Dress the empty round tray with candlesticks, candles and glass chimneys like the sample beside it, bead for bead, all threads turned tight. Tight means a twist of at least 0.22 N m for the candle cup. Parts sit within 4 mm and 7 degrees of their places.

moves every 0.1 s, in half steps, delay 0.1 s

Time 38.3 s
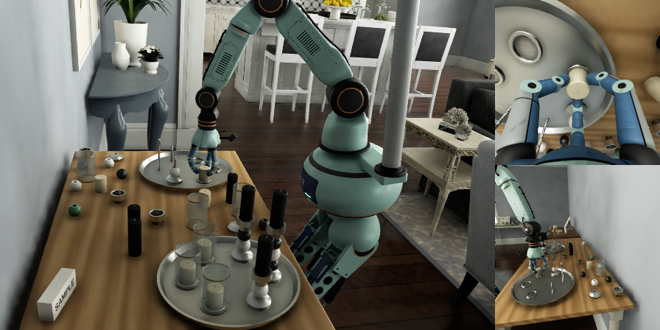C523 R476653588500600500472500404032t500477647i521513647m478513647e518513585

Rt500495500i504503500m496503500
Rt500491500i506503500m493504500
Rt500493500m496502500
Rt500496500i503501500
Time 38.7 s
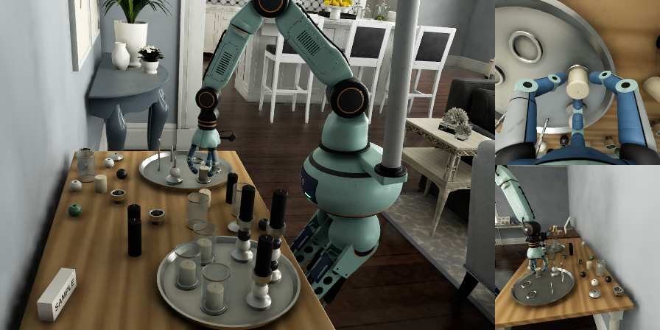C523 R476653588500600500472500404046t500469647i526516647m473516647e518513585

R500496500
R500480500
R501458498
R502438486501498498500
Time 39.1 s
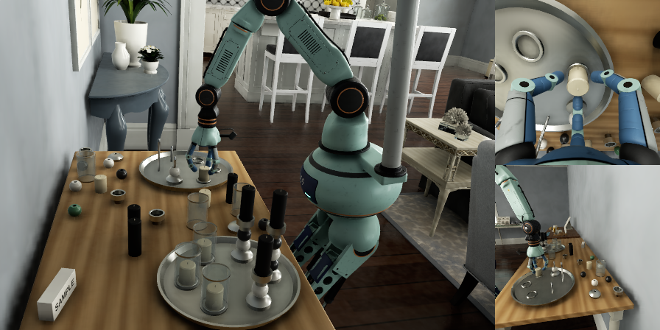C523 R476649587499600500472500404047t500468647i527516647m473516646e521510585

R505428470t500497500i503502500m497501500
R507434442500498500500
R508450415
R511470399500498500500
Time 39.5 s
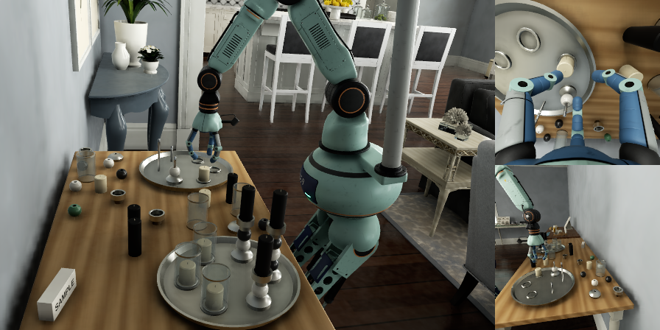C523 R478635575500600500474500404053t500466647i530517647m470517646e531502579

R512488395
R511502393500498500500
R511514397
R508530423498498499500
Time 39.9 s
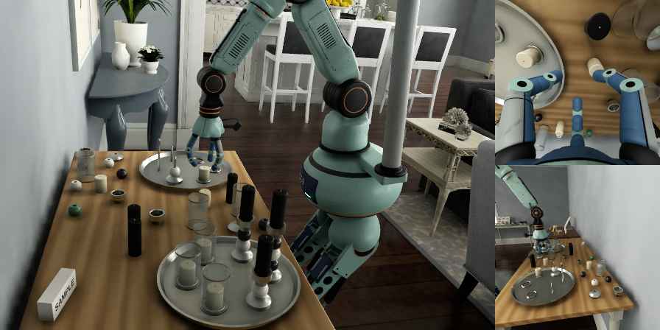C523 R480634552500600501475501403054t500465647i530518647m470517646e532503569

R505544454
R501542482498498499500
R499534496
R500518500
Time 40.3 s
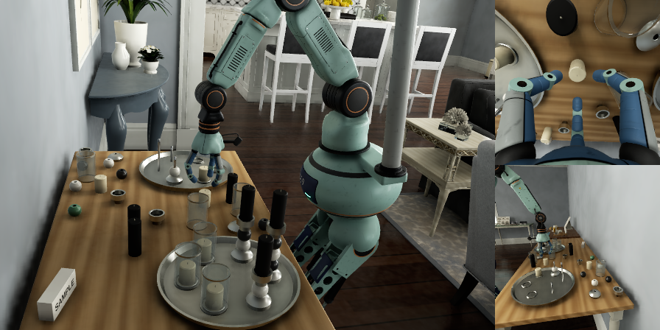C523 R481643546500600501476501403054t500465647i530518647m470517646e527508565

hold
hold
hold
R498510499
